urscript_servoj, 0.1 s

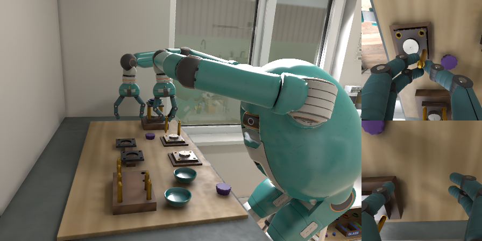R joints 121 77 -90 85 104 -84 28, 582 -317 90, -1 0 -100, 99 10 -1, 86, tips 0 -52 146, 12 51 147, -12 51 147. L joints 132 9 -75 63 -76 94 81, 428 -192 117, -10 1 -99, 99 -4 -10, 0, tips 0 10 146, 12 -11 148, -12 -3 145. Torso joints 342. Base. Camera 527 839 407, -15 -95 -28, -99 14 5
servoj([2.1128, 1.3413, -1.5666, 1.4893, 1.8066, -1.4714, 0.4890]) # right
rq_move(80) # right
set_thumb([0.000, -0.052, 0.146]) # right
set_index([0.012, 0.051, 0.147]) # right
set_middle([-0.012, 0.051, 0.147]) # right
servoj([2.3100, 0.1540, -1.3138, 1.0983, -1.3240, 1.6339, 1.4092]) # left
rq_move(255) # left
set_thumb([0.000, 0.010, 0.146]) # left
set_index([0.012, -0.011, 0.148]) # left
set_middle([-0.012, -0.003, 0.145]) # left
set_torso([0.342])
set_base([0.000, 0.000, 0.0000])

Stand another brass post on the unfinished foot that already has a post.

servoj([2.3145, 0.0877, -1.3181, 1.0226, -1.3337, 1.6120, 1.4126]) # left
set_thumb([0.000, 0.004, 0.143]) # left
set_index([0.012, -0.002, 0.145]) # left
